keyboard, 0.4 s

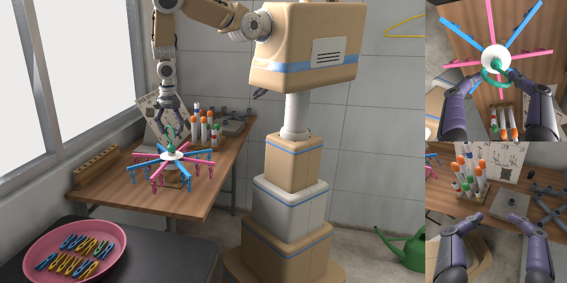R 221 416 1637, -77 64 4, 6 0 100, 46, tips 0 -32 146, 0 31 147. L -166 428 1139, 0 100 0, -92 0 39, 44, tips 0 31 146, 0 -30 146. Base. Camera 648, 0 38 92, 100 1 0

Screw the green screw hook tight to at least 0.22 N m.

L> d1 e2 z36 thumb 0 20 0 index 0 -18 0
